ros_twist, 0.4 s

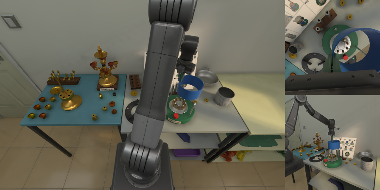R 512 -231 1049, 0 -1 -100, -62 -78 0, 1. Base. Head 0 48. Camera -90 -1 1575, 67 0 -74, 0 -100 0

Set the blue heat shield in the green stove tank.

twist: {linear: {x: 0.004, y: 0.057, z: -0.136}, angular: {x: 0.00, y: 0.00, z: -0.21}}
gripper: {position: 0.000}
cmd_vel: {linear: {x: 0.000, y: 0.000}, angular: {z: 0.000}}
head: {pan: 0.00, tilt: 0.00}
